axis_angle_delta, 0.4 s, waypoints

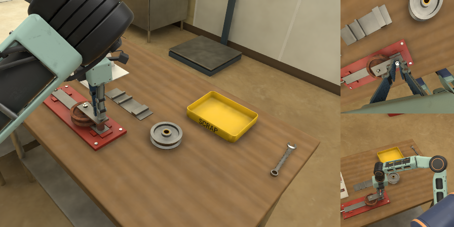R 469 190 87, 0 0 -100, -16 -99 0, 12. Base. Camera 129 -385 619, 58 51 -63, 69 -72 6

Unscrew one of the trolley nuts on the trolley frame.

rotation: 0.22 0.06 0.97 0.7; gripper: 0.0
base: 0.0 0.0 0.0
